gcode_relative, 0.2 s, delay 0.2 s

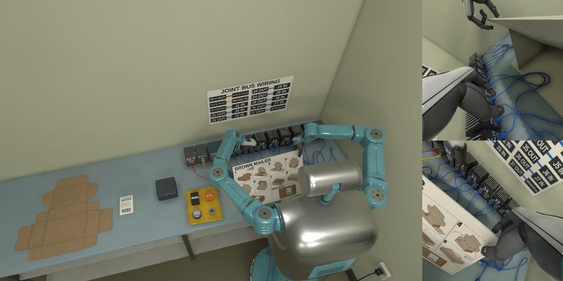R 455 -104 249, -35 -1 -94, 93 5 -35, 16, tips 15 26 124, 15 69 125, 7 43 71. L 573 141 180, 1 -2 -100, -15 99 -3, 15, tips 15 -26 124, 15 -68 126, 6 -44 74. Base. Camera -346 487 1492, 63 -8 -78, -18 -98 -5

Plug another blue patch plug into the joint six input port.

T1 G91 G1 X7.3 Y0.3 Z11.3 A0.0 B0.0 C0.0 S15.7
T1 M100 (middle) 0.2 -0.2 1.5
T2 G91 G1 X0.0 Y0.0 Z2.4 A0.0 B0.0 C0.0 S14.8
